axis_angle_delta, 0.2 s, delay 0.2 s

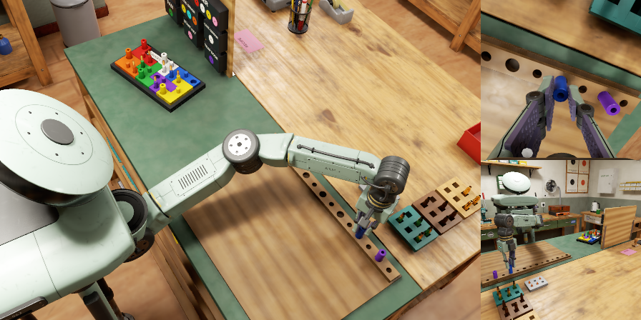R 793 -267 974, 0 0 -100, 39 -92 0, 17. Base. Camera 163 -593 2079, 33 49 -81, 86 -50 4

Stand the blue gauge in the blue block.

position: -1.1 6.1 3.8; rotation: 0.02 -0.23 -0.97 0.7; gripper: 1.0
base: 0.0 0.0 0.0
